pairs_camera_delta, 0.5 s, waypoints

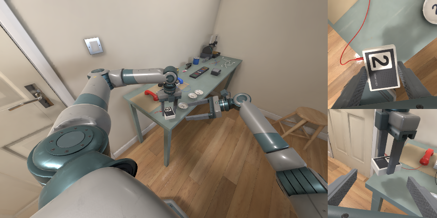R 148 12 646, -87 17 46, 24 -66 71, 110. L 31 24 710, 0 73 68, 96 -18 20, 65. Camera 1365, 0 -74 -68

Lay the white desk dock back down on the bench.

R: position x=+0 y=+0 z=+0 rotation rx=+0.1 ry=+0.0 rz=+0.0 | L: position x=-56 y=-35 z=+45 rotation rx=-0.1 ry=-27.3 rz=-25.1 grip=-10
